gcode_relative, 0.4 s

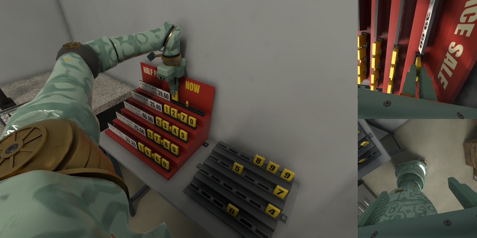R 313 -153 427, 0 0 -100, 0 -100 0, 110. L 453 601 204, 9 3 -100, 95 30 9, 7. Base. Head 56 38. Camera 119 72 552, 44 65 -62, 83 -56 0

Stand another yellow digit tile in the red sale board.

T2 G91 G1 X0.9 Y0.6 Z-14.9 A0.0 B0.0 C0.0 S0.0
